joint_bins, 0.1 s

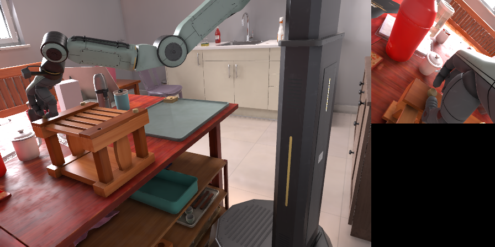R joints -62 49 56 -29 -80 50, 518 633 209, 2 0 -100, 98 19 2, 12, tips 22 35 128, 23 78 131, 8 52 88, -13 49 78. Torso joints 651. Base. Camera -409 901 469, 66 -66 -36, -73 -68 -9

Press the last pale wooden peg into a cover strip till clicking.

128 128 129 128 127 127 26 128 128 128 128 128 128 128 128 128 128 128 129 128 128 128 128
